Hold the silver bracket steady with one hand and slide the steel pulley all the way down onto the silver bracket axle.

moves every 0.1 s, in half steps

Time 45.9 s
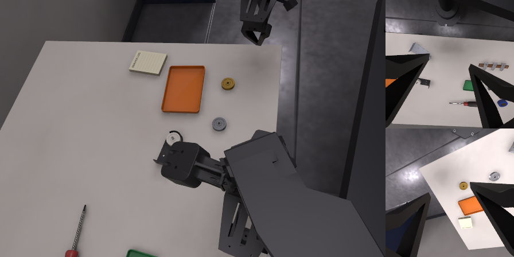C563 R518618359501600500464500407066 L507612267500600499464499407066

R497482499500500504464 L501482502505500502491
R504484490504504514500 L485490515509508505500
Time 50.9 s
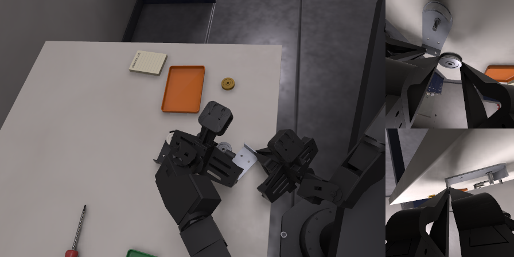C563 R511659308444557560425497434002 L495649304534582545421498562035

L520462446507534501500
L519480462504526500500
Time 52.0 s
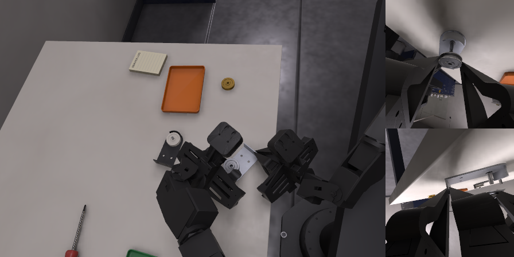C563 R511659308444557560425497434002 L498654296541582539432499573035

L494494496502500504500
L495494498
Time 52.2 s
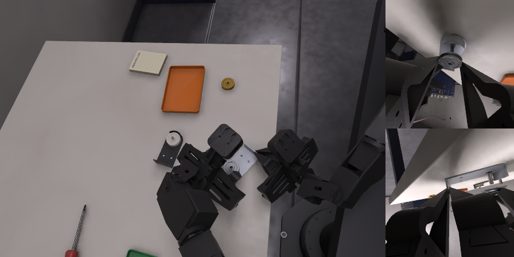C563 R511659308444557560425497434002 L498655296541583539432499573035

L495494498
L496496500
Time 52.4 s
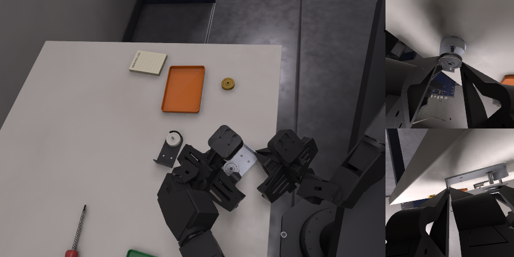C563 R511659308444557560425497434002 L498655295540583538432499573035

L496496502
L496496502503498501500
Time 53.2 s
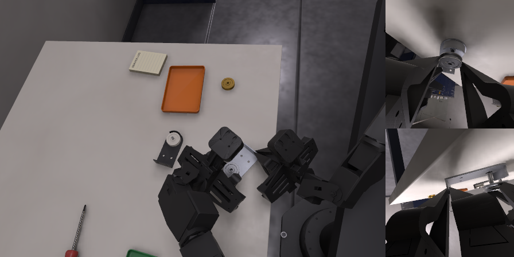C563 R511659308444557560425497434002 L498656295540583538432499573035

L498496496499500498500
hold
L499496498
L500496504503500501500
L501496508503498503500
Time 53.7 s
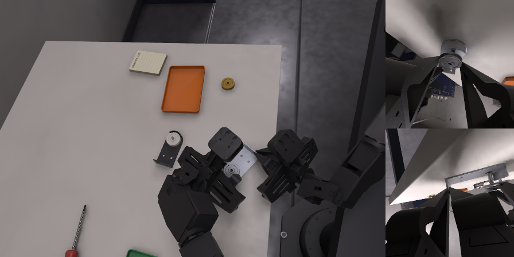C563 R511659308444557560425497434002 L498656295540583538432500573035

L501496513
L504496514504498505500
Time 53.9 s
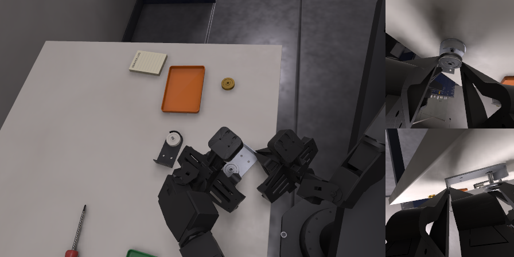C563 R511659308444557560425497434002 L497656295540583539432499573035

L505498511
L504498509
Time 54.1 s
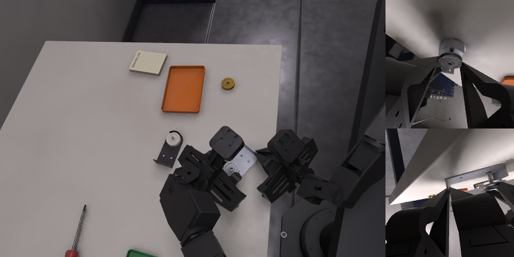C563 R511659308444557560425497434002 L497656296539583539431498573035

L503498503500500500500
L503496497499500498500
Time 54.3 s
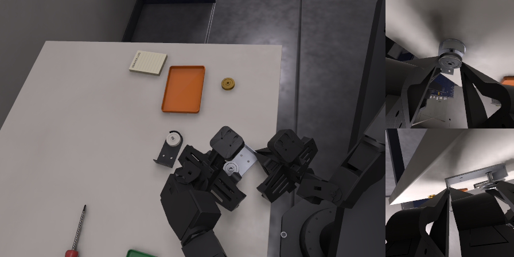C563 R511659308444557560425496434002 L497657296538584539431497573035

L503496497
L503494497
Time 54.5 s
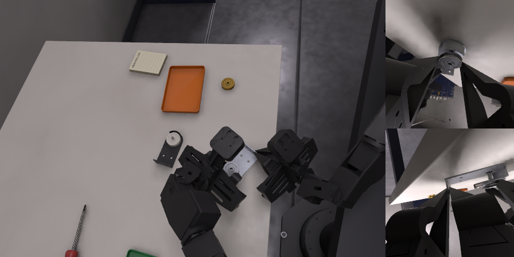C563 R511659308444557560425496434002 L497657296539584539431498573035

hold
L502492499501500497500
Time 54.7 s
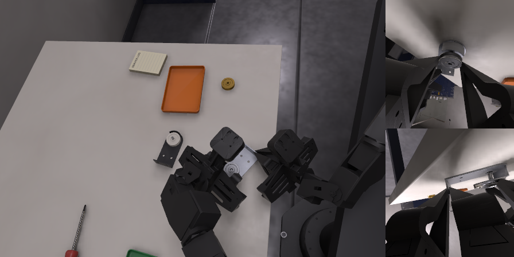C563 R511659308444557560425497434002 L498657296539584539431498573035

hold
hold
L500484504504500498500
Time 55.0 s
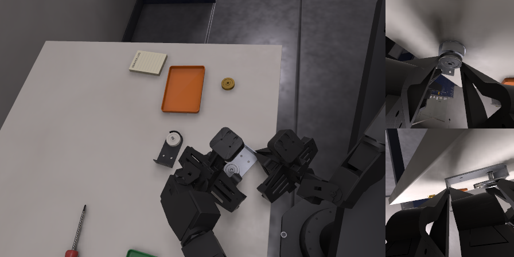C563 R511659308444557560425497434002 L498657296539583539431499573035

L499480507506500498500
L499488507
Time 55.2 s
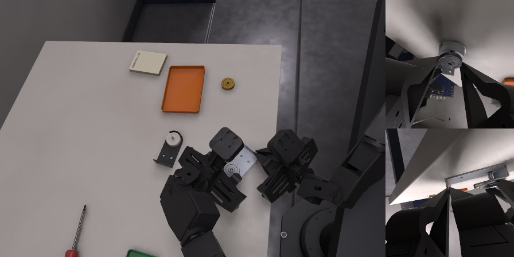C563 R511659308444557560425497434002 L498657296540583539431499573035

L500496504
L499502503
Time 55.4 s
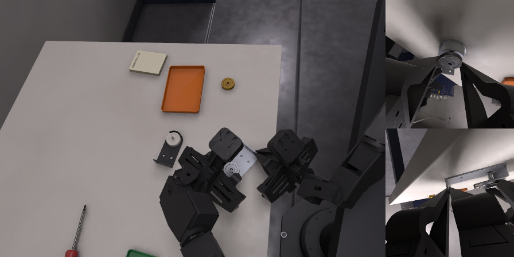C563 R511659308444557560425497434002 L498657296540583539431498573035

L501506502502498499500
L502512499499498498500
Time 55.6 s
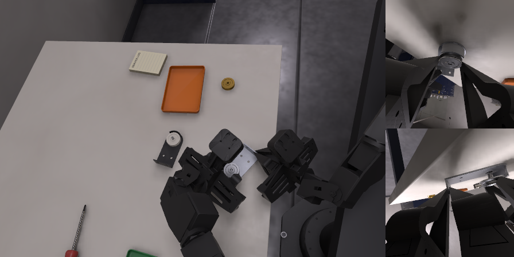C563 R511659308444557560425497434002 L498658296540583540431498573035

L501514497
L503512497
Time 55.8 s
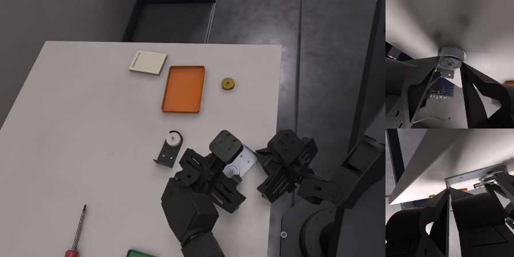C563 R511659308444557560425497434002 L498660295540583539431499572035

L501506497499500498500
hold
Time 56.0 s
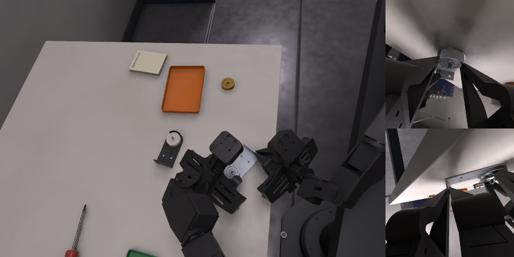C563 R511659308444557560425497433002 L498660295540583539431499572035

hold
R494482496497500503500 L500478504504500500500
R492470492496500506521 L499460507508500503518
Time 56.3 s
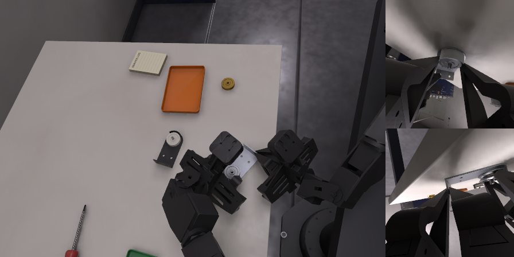C563 R511659308444557560425497433002 L498660295540583539431499572035

R492468492 L497456508
hold
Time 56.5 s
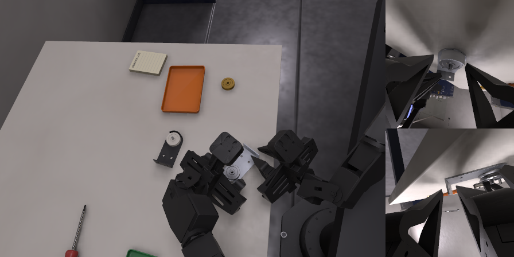C563 R511659308444557560425497433023 L498661295541583539431500572053

L496454510510500504500
R492464492 L496448510510500504507
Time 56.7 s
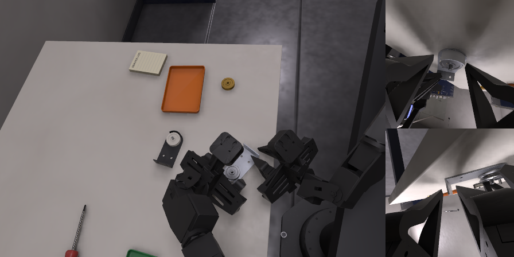C563 R511659308444557560425497433023 L498661295541583539431500572053

R495446489494500507500 L491426515511500506500
R500422485 L485396517514500507506
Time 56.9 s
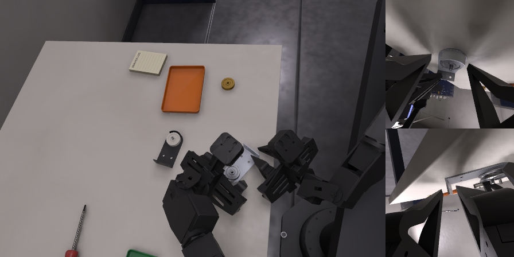C563 R511659308444557561425497434023 L498660295541583539431500572065

R505390476492500508500 L480370515
R509358466489500511500 L473350509
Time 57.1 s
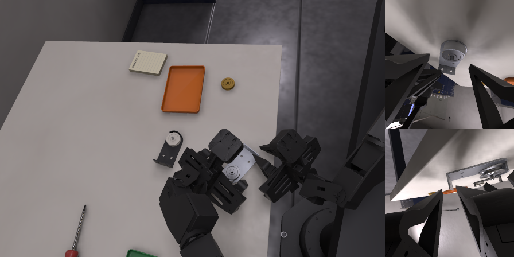C563 R512657308445556561425499434023 L498657295541582539431500573066

R515344459 L467346499514498507500
R521346456 L463348490
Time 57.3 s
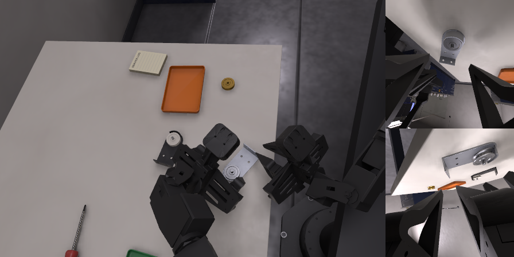C563 R514647305444556561425497434023 L496648294541582540431499572066

R522366460 L465364489
R518386466 L470382491
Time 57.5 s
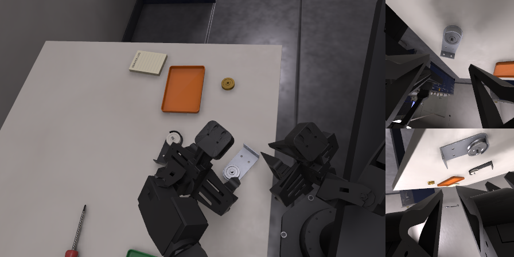C563 R516641303444556561425497434023 L494642292540582540431499572066

R511408474 L479406496
hold
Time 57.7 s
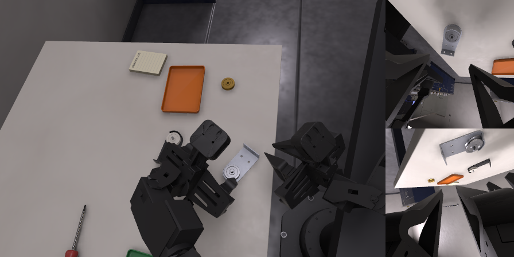C563 R517638302444556561425497434023 L493639291540582540431499572066

hold
hold
